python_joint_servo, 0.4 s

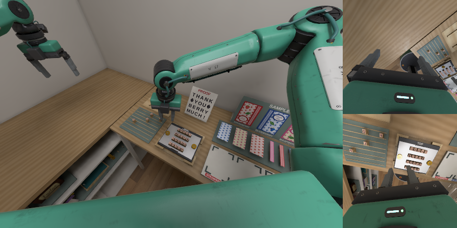R joints 112 22 -107 117 -75 74 104, 452 -27 165, 0 0 -100, -25 -97 0, 38. L joints 115 53 -103 80 104 -100 26, 644 413 298, 0 0 -100, 0 -100 0, 110. Torso joints 641. Camera 132 -7 563, 65 -8 -76, -12 -99 0
right.servo_j([1.953, 0.392, -1.864, 2.037, -1.317, 1.295, 1.811])
right.gripper.move(0.038)
left.servo_j([2.013, 0.920, -1.799, 1.392, 1.809, -1.741, 0.462])
left.gripper.move(0.110)
torso.move(0.641)

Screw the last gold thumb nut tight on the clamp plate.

right.servo_j([1.956, 0.391, -1.860, 2.033, -1.310, 1.300, 1.808])
